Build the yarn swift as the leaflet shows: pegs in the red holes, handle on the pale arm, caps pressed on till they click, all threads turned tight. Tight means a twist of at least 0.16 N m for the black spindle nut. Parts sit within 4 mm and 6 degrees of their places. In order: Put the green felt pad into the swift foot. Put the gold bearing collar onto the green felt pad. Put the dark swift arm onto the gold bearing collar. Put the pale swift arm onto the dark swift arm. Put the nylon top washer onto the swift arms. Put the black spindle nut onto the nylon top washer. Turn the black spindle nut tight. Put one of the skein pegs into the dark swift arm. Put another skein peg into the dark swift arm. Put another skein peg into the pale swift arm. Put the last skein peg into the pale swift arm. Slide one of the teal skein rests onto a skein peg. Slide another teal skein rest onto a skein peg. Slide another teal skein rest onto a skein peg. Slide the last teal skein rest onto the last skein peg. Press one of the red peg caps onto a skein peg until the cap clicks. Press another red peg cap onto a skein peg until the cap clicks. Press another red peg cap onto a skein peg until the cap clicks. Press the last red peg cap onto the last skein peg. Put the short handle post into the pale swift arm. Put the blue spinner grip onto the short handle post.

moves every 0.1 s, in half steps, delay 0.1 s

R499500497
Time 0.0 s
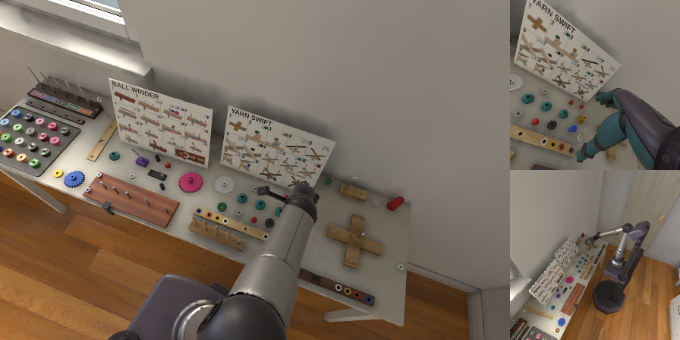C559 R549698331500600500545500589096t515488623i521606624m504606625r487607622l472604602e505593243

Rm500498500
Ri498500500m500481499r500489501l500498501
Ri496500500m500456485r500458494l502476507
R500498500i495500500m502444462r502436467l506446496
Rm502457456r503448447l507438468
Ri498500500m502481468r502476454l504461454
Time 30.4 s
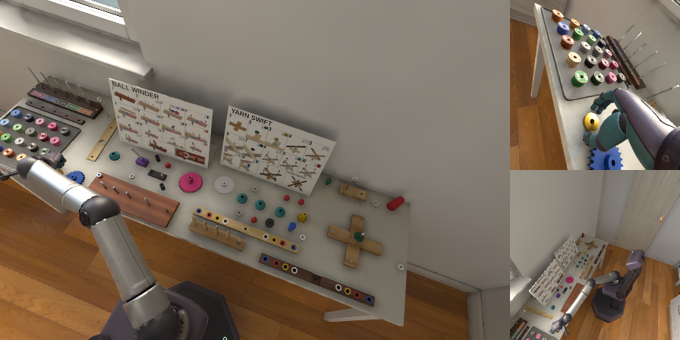C559 R322765385500600500460500592045t515517624i524577625m506577625r490540566l478539560e410695316

Rt500504500i500495500m500495500
Rt500504500i500495500m500495500
Rt500505500i500495500
Rt500505500i500494500m500495500
Rt500505500i500494500m500495500
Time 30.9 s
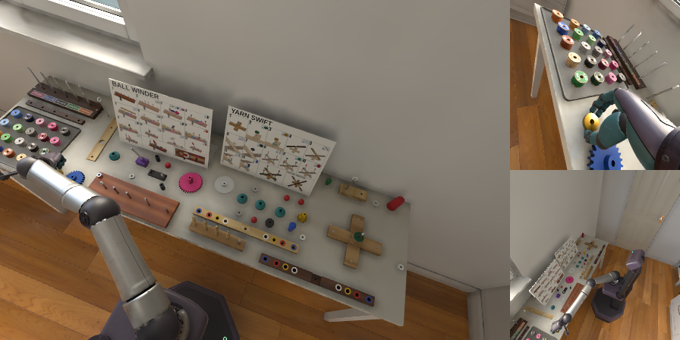C559 R322765385500600500460500592033t515521625i524570626m506569625r490540566l478539560e410695316

Rt500506500i500494500
Rt500503499i500498499m500499499
Rt501508498i499497499m500498499r500500498l500500498
Rr500500497l501500497
hold
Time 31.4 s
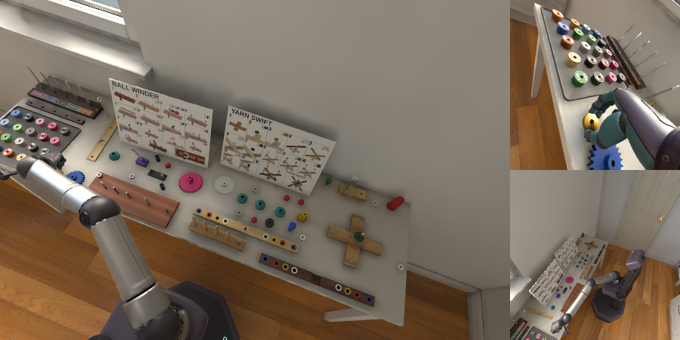C559 R322765385500600500460500592029t515523624i524567625m506566625r490540565l478539559e410695316

Rm500497499r500500497l501501497
Rr500500497
hold
Rr500501498l500500498
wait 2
R502492497t500507499r499501499l500501499
R502476497
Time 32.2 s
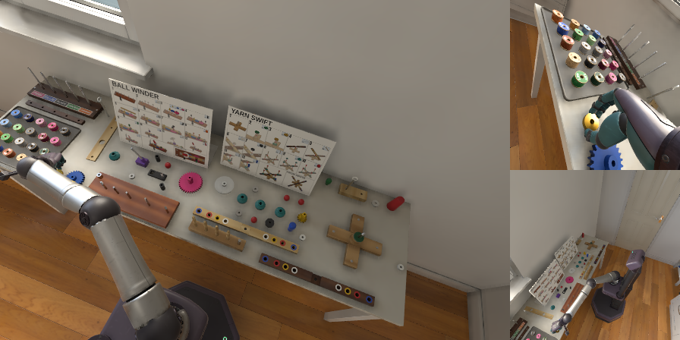C559 R322765385500600500460500592028t515523624i524567625m506566625r490541560l479540554e410695316

R502448497
R501414498
R501384498
R501366498
R501352498
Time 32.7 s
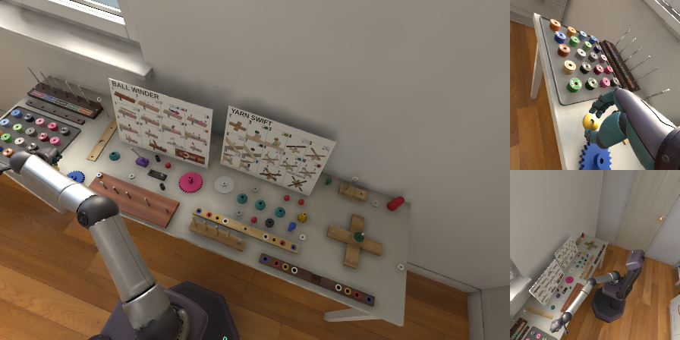C559 R322755385500600500460500592028t515523624i524567626m506566625r490541559l478541553e411691315

R502352497
R502366497
R502390497
R502428497
hold
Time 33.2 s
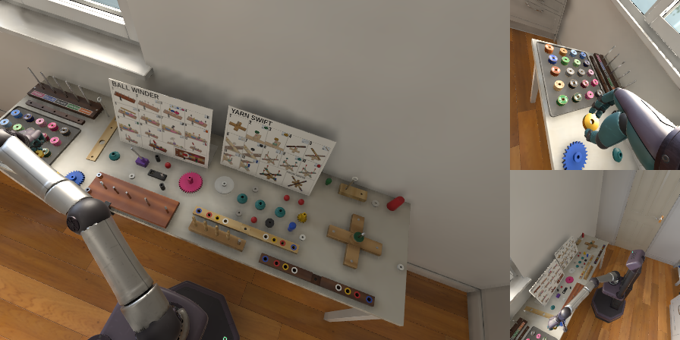C559 R322728386500600500460500592028t515523624i524567626m506566625r490541559l478541553e408686310

hold
hold
hold
hold
B500498500
B500493500
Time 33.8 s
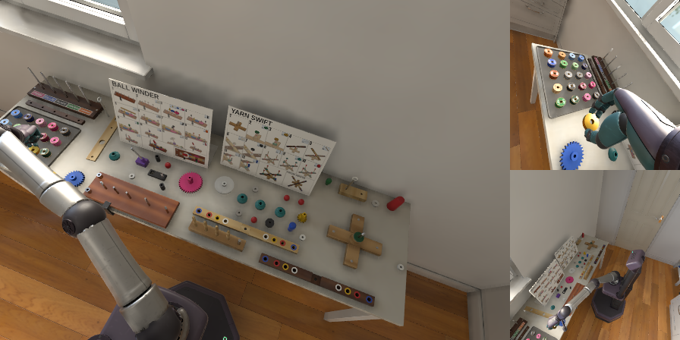C559 R322724385500600500460500592028t515523624i524567626m506566625r490541559l478541553e406686309

B500486500
B500478500
B500471500
B500465500
B500459500
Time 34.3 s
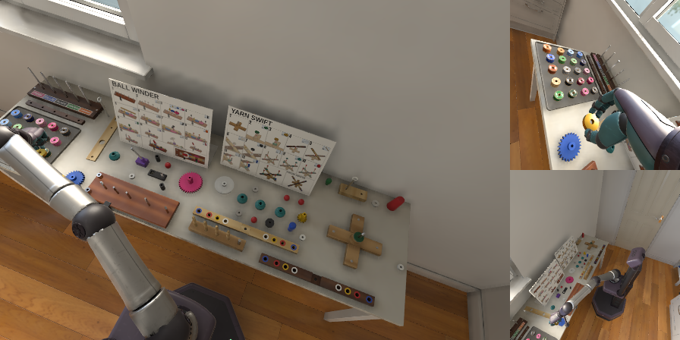C559 R330724383500600500460500592028t515523624i524567626m506566625r490541559l478541553e415686306

B500452501
B500447501
B500442500
B500438500
B500435500
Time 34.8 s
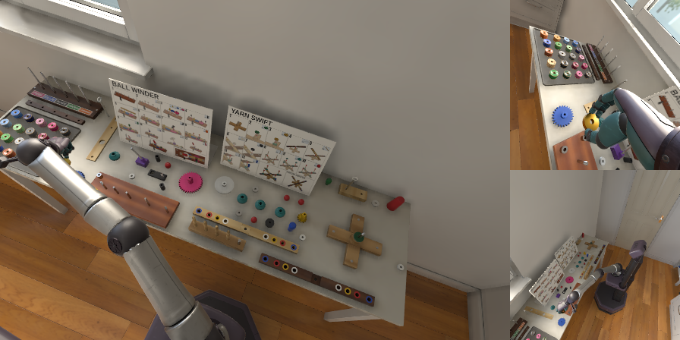C559 R355724373500600500460500592028t515523624i524567626m506566625r490541559l478541553e440686297

B500432500
B500430500
B500429501
B500429501
B500429500
